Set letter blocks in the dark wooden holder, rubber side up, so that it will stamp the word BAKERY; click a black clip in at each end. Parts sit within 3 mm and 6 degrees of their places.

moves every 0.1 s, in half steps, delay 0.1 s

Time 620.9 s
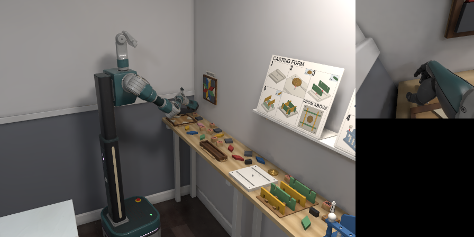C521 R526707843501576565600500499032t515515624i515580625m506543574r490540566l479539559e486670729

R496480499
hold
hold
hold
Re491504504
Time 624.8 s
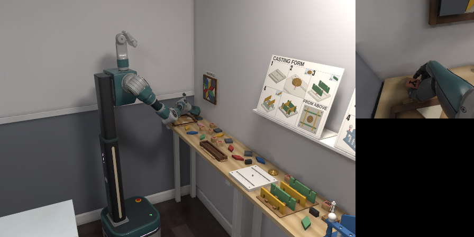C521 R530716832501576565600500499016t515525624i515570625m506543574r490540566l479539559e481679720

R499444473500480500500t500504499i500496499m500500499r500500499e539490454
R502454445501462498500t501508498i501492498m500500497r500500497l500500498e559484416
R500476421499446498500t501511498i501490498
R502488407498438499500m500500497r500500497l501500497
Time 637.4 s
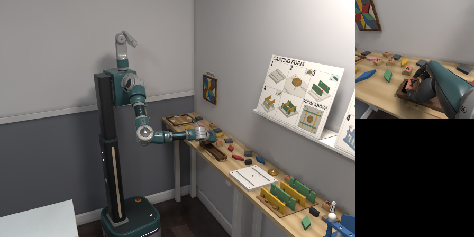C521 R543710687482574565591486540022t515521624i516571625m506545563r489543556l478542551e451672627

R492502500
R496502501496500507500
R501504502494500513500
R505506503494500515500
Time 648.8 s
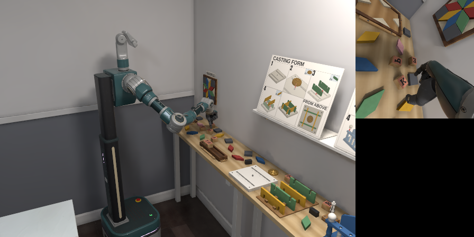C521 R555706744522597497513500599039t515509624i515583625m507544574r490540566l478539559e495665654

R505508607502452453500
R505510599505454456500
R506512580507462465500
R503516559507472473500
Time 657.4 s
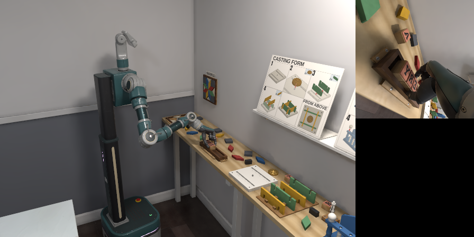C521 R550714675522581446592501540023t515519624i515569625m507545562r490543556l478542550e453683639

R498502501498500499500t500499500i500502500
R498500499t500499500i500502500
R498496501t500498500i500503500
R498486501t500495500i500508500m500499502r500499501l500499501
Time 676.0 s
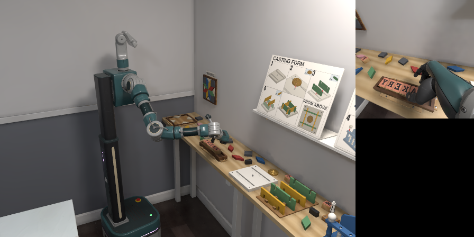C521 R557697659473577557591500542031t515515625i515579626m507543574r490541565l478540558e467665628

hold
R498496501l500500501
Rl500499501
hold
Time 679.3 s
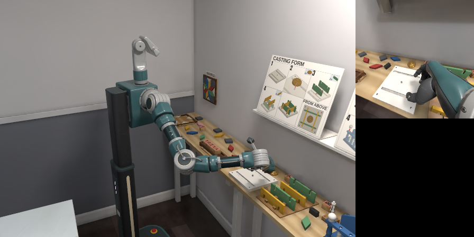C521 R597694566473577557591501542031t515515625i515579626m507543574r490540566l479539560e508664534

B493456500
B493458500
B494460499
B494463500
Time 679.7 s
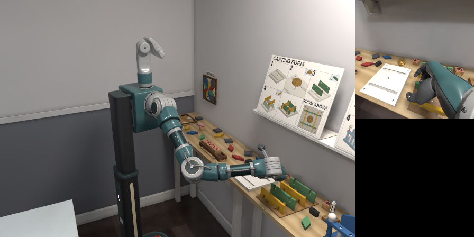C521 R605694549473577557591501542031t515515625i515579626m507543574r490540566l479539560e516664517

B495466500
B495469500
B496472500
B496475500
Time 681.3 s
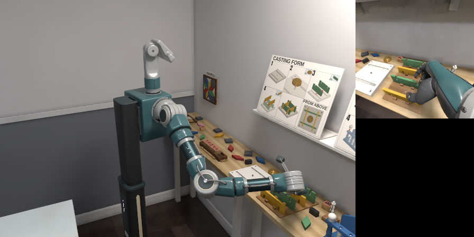C521 R616694524473577558591501542031t515515625i515579626m507543574r490540566l479539560e527664492

R539500508473492487500t500502500i500498500
R558502509461490482500t500504500i500496500
R576500512453488473500t500499500i500501500
R584504512446486469500t500499500
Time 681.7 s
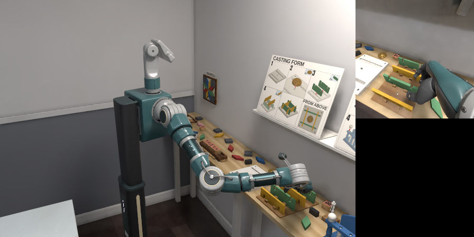C521 R624695525477588542588501547027t515518624i515576626m507543574r490540566l479539560e533660493

R588504513443484464500t500499500
R588506513444484462500
R588508513446486461500
R588510513447486459500
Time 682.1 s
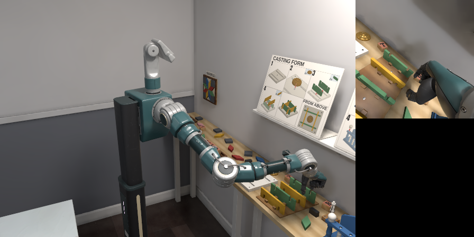C521 R643698525497600504582501557028t515517624i515577625m507543574r490540566l479539560e545654497

R584520512449484458500
R576534512454486461500
R547546508470490473500
R521552508485494486500
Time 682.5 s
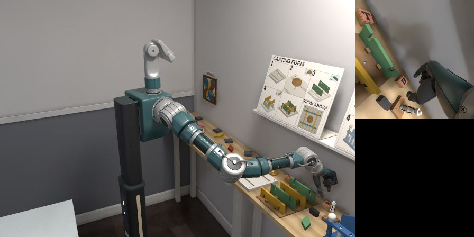C521 R662702526525592470576501565028t515517624i515577625m507543574r490540566l479539560e553655507

R501542502
R497524503
R496508501
R495504503
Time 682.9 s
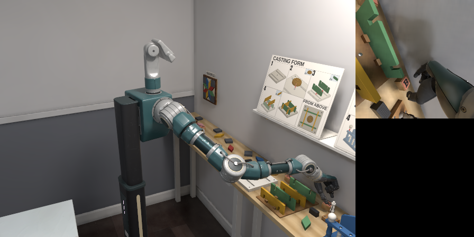C521 R666710526531588465574500567028t515517624i515577625m507543574r490540566l479539560e554659511

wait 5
R496496501
hold
hold
hold
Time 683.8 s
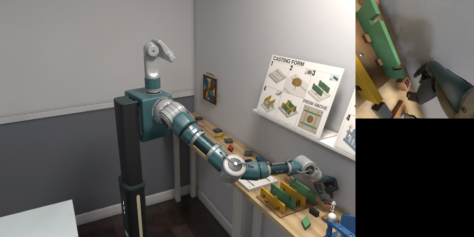C521 R666711527531588465574500567028t515517624i515577625m507543574r490540566l479539560e554659511

R498508501499496502500
R498520501501490504500
R499526502
R498526501
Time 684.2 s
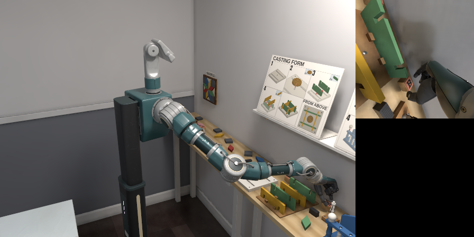C521 R666714527531589467571501570028t515517624i515577625m507543574r490540566l479539560e554659512

R498518501500498500500
R496510501
R496502501
hold
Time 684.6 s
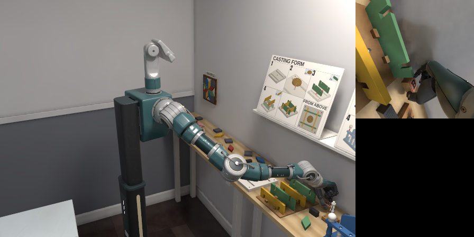C521 R666718527531589468570501571028t515517624i515577625m507543574r490540566l479539560e555660515

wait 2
Rt500505500i500495500
hold
Rt500505500
Rt500505500i500496500
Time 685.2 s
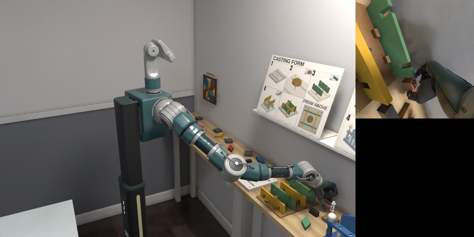C521 R666718527531589467570501571023t515520624i515573625m507543574r490540566l479539560e555660515

Rt500504500i500496500
Rt500504500i500496500
Rt499500500i500498500
Rt500504499i500496499
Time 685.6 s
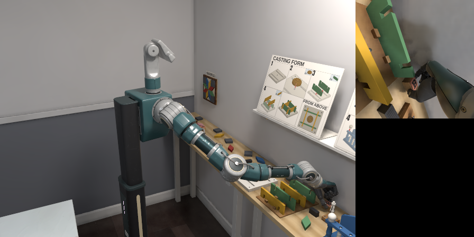C521 R666718527531589467570501571017t515524625i515570625m507543574r490540566l479539560e555660515

Rt501508498i501492498m500500498r500500498l500501498
Rt501512497i501489497m500500497r500500497l501500497
R496490501m500500497l501501497
R496480501t501511498m500500497r500500497l501501497
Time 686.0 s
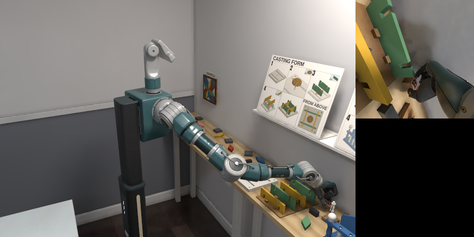C521 R666718527531589467570501571015t515525624i515568625m507543572r490540564l479539558e555660515

R494462498m500500497r500500497
R493444496501496498500m500500497l500500498
R490430489499490496500m500500497r500500497l500500498
R486424484499482496500
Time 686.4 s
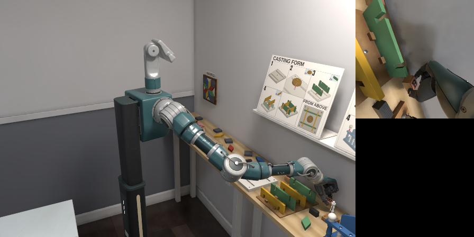C521 R666711526532589468570501572015t515526624i515568625m507543568r490540561l479540555e554658511

R475426491499474496500t501511497m500500497r500501497l500501498
R464428509499464496500
R452442533497460495500
R444458554499458496500m500501498r499501498l500501498
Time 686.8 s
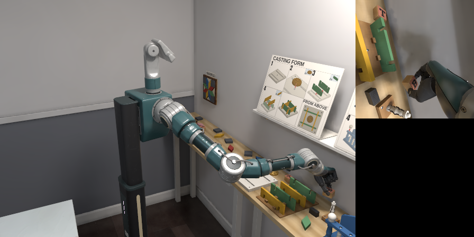C521 R662697525540588474556499583015t515526624i515568625m507543565r490541558l479541552e551653502

R440476569499458498500
R438488577500460500500
R438496579499460502500
R433502580499460504500
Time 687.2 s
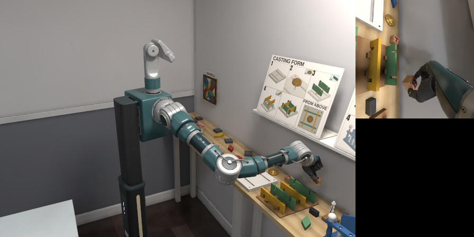C521 R651691538548587486529499596015t515526624i515568625m507544563r490542556l478542551e546651496

R431504581499462504500
R429506581501462504500
R430506577501462504500
R431506575499464504500
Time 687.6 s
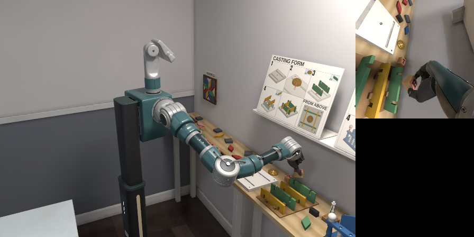C521 R638691555548588499502500600015t515526624i515568625m507544563r490542556l478542551e544653496

R431508573499464504500
R433508573499464504500
R430510579499464504500
R424514585499462504500
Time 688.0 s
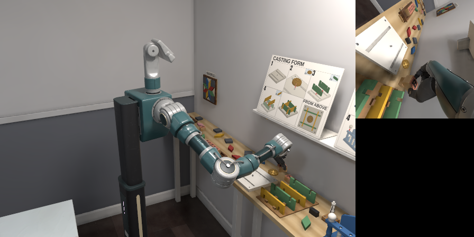C521 R624693571544589511476500597015t515526624i515568625m507544563r490542556l478542551e544655498

R420516591499458502500
R419518596499456502500
R420520599500456500500
R420522599501456498500
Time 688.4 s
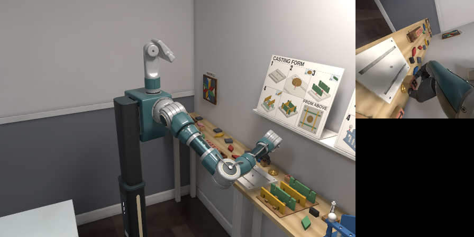C521 R608696590538590523449500586015t515526624i515568625m507544563r490542556l478542551e547661504

R422522599502458499500
R422520599502458499500
R424520598502458499500
R428520593501460498500
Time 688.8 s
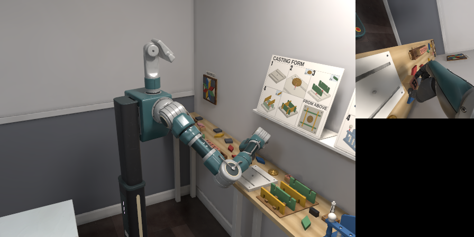C521 R592700611530589535425500566015t515526624i515568625m507544563r490542556l478542551e550668517

R440518579500466500500
R453512560500474500500
R469506537500482500500
R480502520500490500500
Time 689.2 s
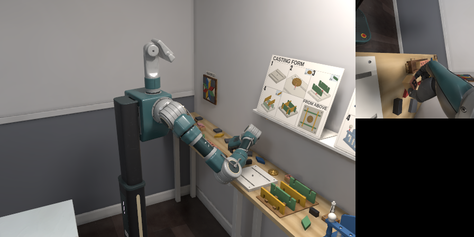C521 R579704628521588541411500546015t515526624i515568625m507544563r490542556l478542551e553673530

R489502510
R495500505502498501500
R497498503
hold
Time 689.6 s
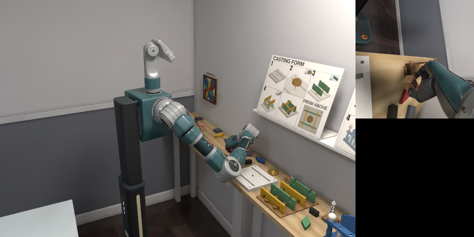C521 R577705630519588543409500541015t515526624i515568625m507544563r490542556l478542551e553674533

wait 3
R498500499
hold
R498502499
R498500499
hold
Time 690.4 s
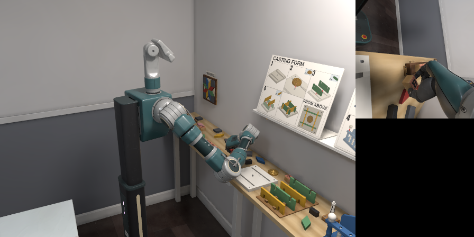C521 R577705630519588543409500541015t515526624i515568625m507544563r490542556l478542551e553674533

hold
R496508499
R496522499
R495540497
R495548495
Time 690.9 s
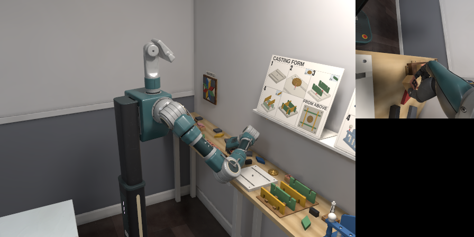C521 R577708630519588543409500541015t515526624i515568625m507544563r490542556l478542551e552674533

R495542495
R497528497
R498518499
R498514501
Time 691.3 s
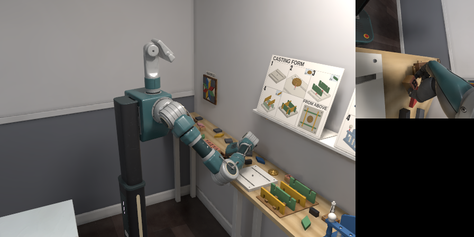C521 R576716629519588543409499541015t515526624i515568625m507544563r490542556l478542551e550676532

R498508501
R498502501498500499500
R498502499
hold
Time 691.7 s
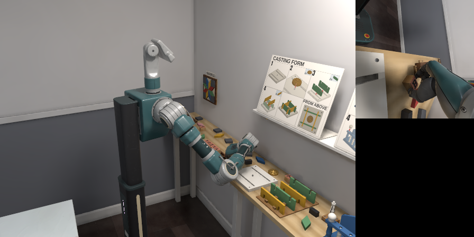C521 R576717629519588543409500541015t515526624i515568625m507544563r490542556l478542551e549677533

hold
R498500501
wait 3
Rt500509498i502491498m500501499r500501500
R498502499498500499500t500504499i501496499m500501500
Rt500499500i500501500m500499500r500499500
R496502499500500500500t500499500m500499501r500499500
R496500501t501498500i500501500
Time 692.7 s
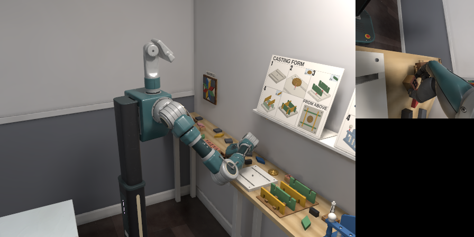C521 R576717629519589542409500541017t515525624i515570625m507544563r490542556l478542551e550677533

R498494501t500498500i500502500
R498482501t500495500i500505500l500500501
R498468501t500489500i500511500m500499505r500499504l500499503
R496446501t500488500i500511500m500499507r500499503
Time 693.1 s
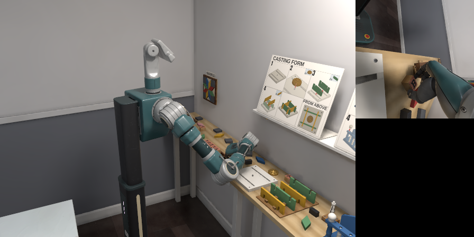C521 R576715629519589543409500541022t515521624i515573625m507544564r490541556l478542551e550676533

R496428501498506501500m500499507r500499507l501498505
R498434501490522508500t500495500i500504500m499500506l500499503
R497454505480540513500r500500503l501498503
R498478508475552518500r500500502l501499503
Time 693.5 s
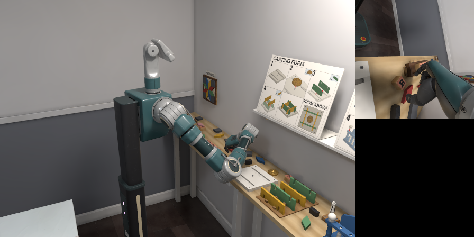C521 R576703629520591536413499550037t515510624i515583625m506543572r490540563l478540556e553673532

R498492508475554522500m500501501r500500502
R500500506477554525500
R501500504480556528500r500500502l500500501
R501500504482556528500l500500501
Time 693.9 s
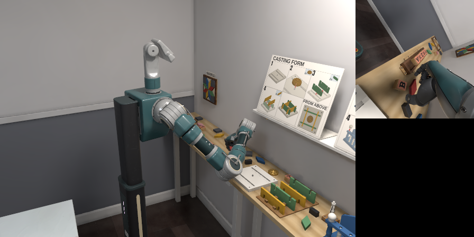C521 R577702630514598511439500579039t515510624i515583625m506544574r490540565l479539559e554673535

R501502502485554531500
R503502503487554532500
R504504501491554533500
R504504499495554534500
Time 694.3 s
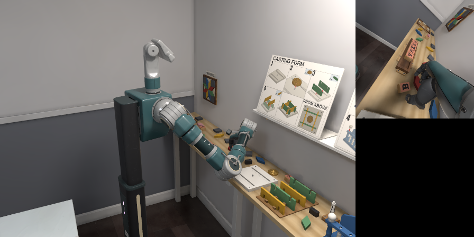C521 R577702630493600498474500597039t515510624i515583625m506544574r490540566l479539559e554674537

R502504499497556534500
R502504499501554533500
R503504497506554533500
R503504495508554533500
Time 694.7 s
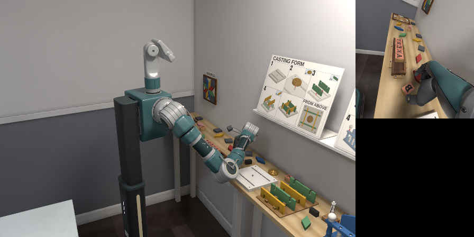C521 R577703630469595505513499599039t515510624i515583625m506544574r490540566l479539559e550677536

R502504494510554532500
R499506496513552530500
R499512496516548527500
R499524496513538520500
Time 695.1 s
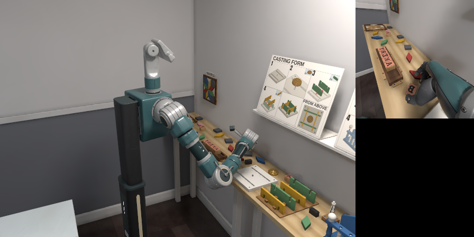C521 R577704629454585526550500587039t515510624i515583625m506544574r490540566l479539559e543682531

R499536496509526513500
R498532499
R498520501502504501500
R498510501
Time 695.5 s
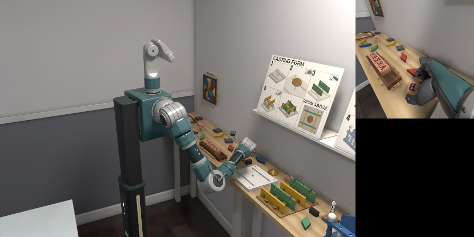C521 R577710629453579538563500578039t515510624i515583625m506544574r490540566l479539559e535686528

hold
hold
hold
R498510501499496502500t500505500i500494500
R498520501498494506500
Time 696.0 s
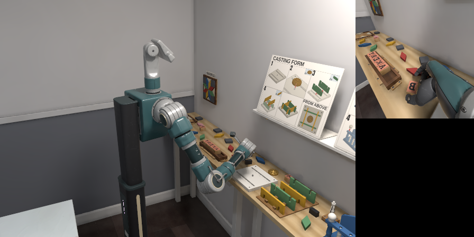C521 R577711629453579539563500578039t515510624i515583625m506544574r490540566l479539559e534686528

R497526503499494504500t500505500
R498526501499496502500t500504500i500495500
R496520501t500503500i500495500
R496510501t500503500
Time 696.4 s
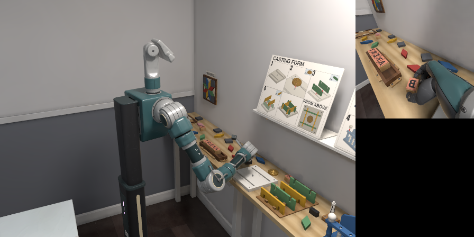C521 R577716629449578536560502580029t515516624i515576625m506544574r490540566l479539559e535686530

R498504501t500504500i500496500
Rt500504500i500496500
Rt500504500
R498496499t500500501i500499500
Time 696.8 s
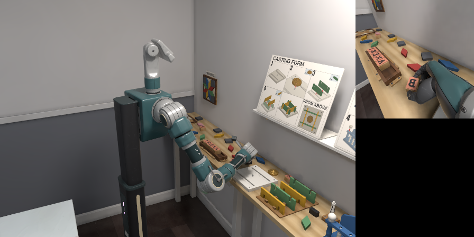C521 R577717630449578536560502580024t515519624i515572625m506544574r490540566l479539559e534687530

R498486499t500503500i500497500r500500499
R496470501t501508499i501493499m500500498r500500497l500501498
R493444504501504498500t501512497i501490498m500500497l501500497
R482426512503510497500t501511498i501490498m500500497r500500497e499498496
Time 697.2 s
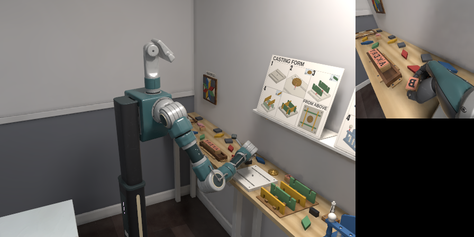C521 R577713630449578536560502580022t515520625i515572625m506544573r490540564l479539558e535686530

R458438534506528493500t501512498i502488498m500500497r500500497l501501497e464520503
R431464558509548490500m500500497r500500497l501500497e418548520
R418484569512556487500i501488498m500500497r500500497e381562543
R422496566510554484500m500500497r500500497l500500498
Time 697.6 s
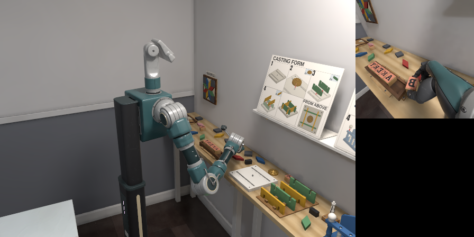C521 R569703638465579550578495563021t515521624i516571625m506544569r490540561l479539555e528690531

R443516551507542487500
R464532536504526493500m500500497r500501498l500501498e425520534
R482532520501512496500e474506505
R491520510m500500497r500501498e502500494
